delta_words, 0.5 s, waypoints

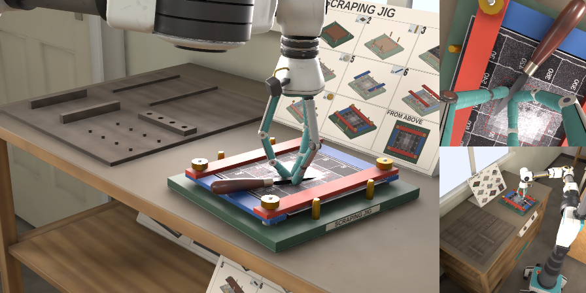R 119 458 1061, -2 100 -1, -46 0 89, 5, tips 0 -13 199, 2 5 198, -8 5 198. Base. Camera 508, 0 36 93, 100 0 0

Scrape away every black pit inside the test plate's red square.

R left 11 down 4 away 15 ccw 6 close 5t500507498i496493498m505497499 B500500500
